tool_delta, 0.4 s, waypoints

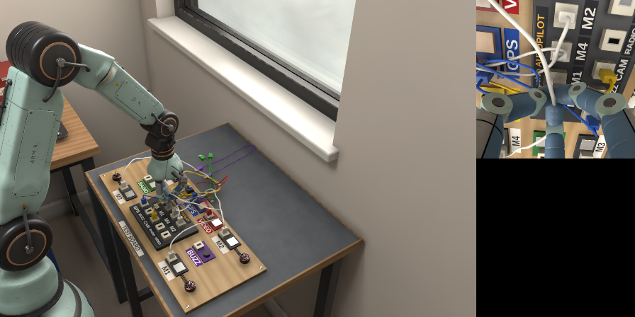R -195 856 936, 0 100 0, -99 0 -16, 0, tips 0 -8 145, 7 3 145, -8 3 144. Base. Camera 934, 0 61 79, 100 0 0

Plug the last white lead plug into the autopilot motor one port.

R500500500500500500509t500494502i504504502m496504503 B500500500
